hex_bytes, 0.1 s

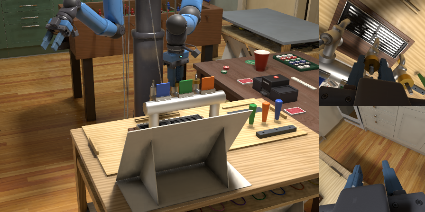R -442 496 1684, -33 64 -69, -90 0 43, 42. L 66 591 1541, 0 100 0, 72 0 70, 30. Base. Camera 838, 0 41 91, 100 -1 0

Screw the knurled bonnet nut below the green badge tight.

8008008008008008008EE8008008048018009FEFF6800800800
